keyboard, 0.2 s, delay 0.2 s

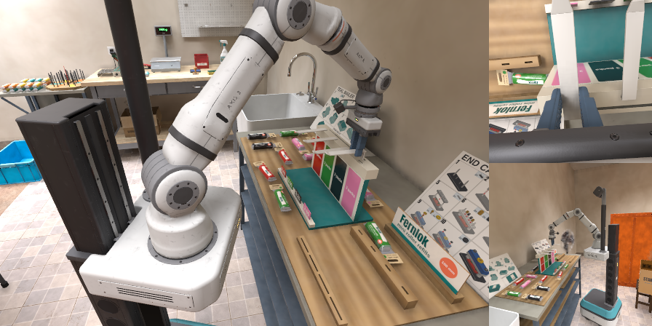R 357 402 759, -2 100 -1, -18 0 98, 21. Base. Camera 1491, 0 51 86, 100 1 0

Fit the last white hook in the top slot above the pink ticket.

> f7 x21
